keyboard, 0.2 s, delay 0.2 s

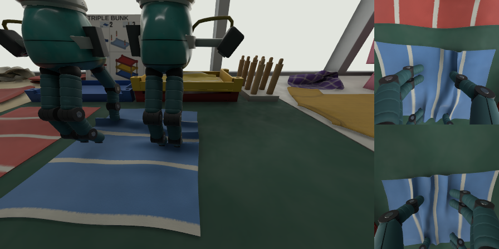R -23 112 177, -1 100 0, -9 0 -100, 50, tips 0 -34 146, 12 33 147, -12 33 147. L -147 112 186, 0 100 -1, 5 1 100, 50, tips 0 34 146, 12 -33 146, -12 -33 146. Base. Head 0 32. Camera 144, 0 53 85, 100 0 0

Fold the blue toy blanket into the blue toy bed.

R> d1 r7 w8 x5 thumb 0 3 0 index 0 -2 -1 middle 0 -3 0 L> a2 r6 w7 i1 x5 thumb 0 -4 0 index 0 2 0 middle 0 2 0
